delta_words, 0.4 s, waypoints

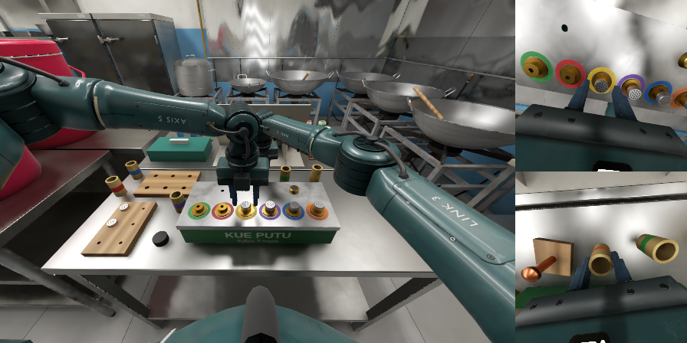R 10 400 510, -1 99 11, 99 -1 16, 36. L -32 332 303, -1 100 1, 100 1 -1, 42. Base. Head 1 38. Camera 468, 0 62 79, 100 0 0

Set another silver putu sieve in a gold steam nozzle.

R right 10 up 59 near 14 tipaway 0 close 36 L left 71 up 26 away 1 tipaway 1 open 3 B500500500
